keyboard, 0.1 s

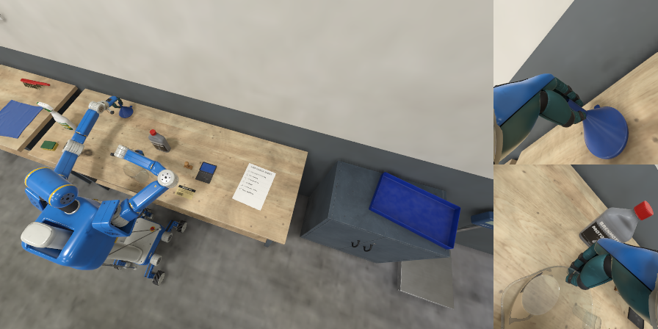R -726 1358 681, -10 95 -30, 30 31 90, 0, tips 15 38 125, 22 52 125, 5 51 125. L -999 1381 1198, 7 95 30, -22 31 -93, 10, tips 15 -35 124, 22 -61 126, 4 -60 125. Base. Camera 1477, 0 90 44, 100 0 0

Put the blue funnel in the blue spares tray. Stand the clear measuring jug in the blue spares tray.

R> r4 L> r9 x10 index 0 1 -1
